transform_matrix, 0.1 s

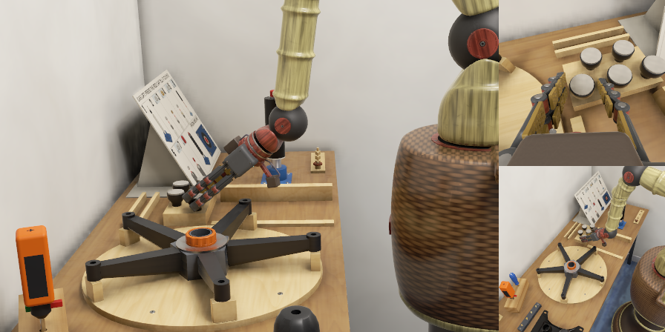R 632 -40 67, 77 -6 -64, -8 -100 0, 51. Base. Camera 87 1429 582, 27 -92 -28, -96 -27 -4
matrix: 0.635 -0.076 0.768 0.632 -0.048 -0.997 -0.059 -0.040 0.771 0.000 -0.637 0.067; gripper: 0.051
base: 0.000 0.000 0.000

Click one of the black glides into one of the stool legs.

matrix: 0.639 -0.076 0.766 0.632 -0.051 -0.997 -0.057 -0.041 0.768 -0.003 -0.641 0.064; gripper: 0.030
